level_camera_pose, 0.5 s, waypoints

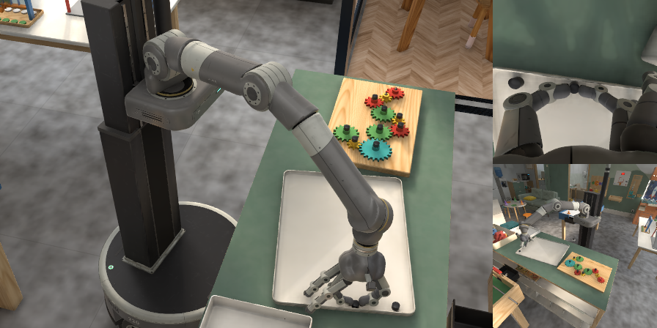R 275 1334 933, -4 98 -21, -100 -4 0, 13, tips 0 -20 157, 30 119 162, 0 16 160, -30 117 163. Base. Camera 1350, 0 67 74, 100 0 0
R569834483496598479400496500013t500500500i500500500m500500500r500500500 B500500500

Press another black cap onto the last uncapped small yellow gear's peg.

R570821486496598479400496500000t500504498i500489508m500493498r500487508
